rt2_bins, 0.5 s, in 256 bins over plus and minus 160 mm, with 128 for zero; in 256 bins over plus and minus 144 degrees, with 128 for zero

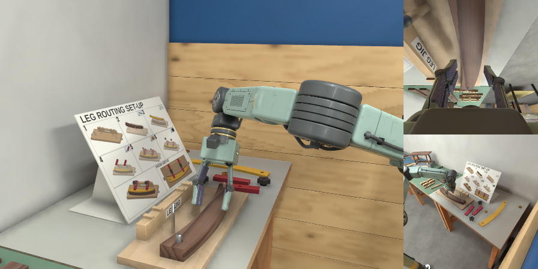R 693 -28 75, 13 43 -89, -96 27 -1, 56. Base. Camera 655 761 424, 8 -97 -23, -100 -9 2

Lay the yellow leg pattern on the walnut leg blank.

0 126 80 165 118 123 138 135 128 128 128
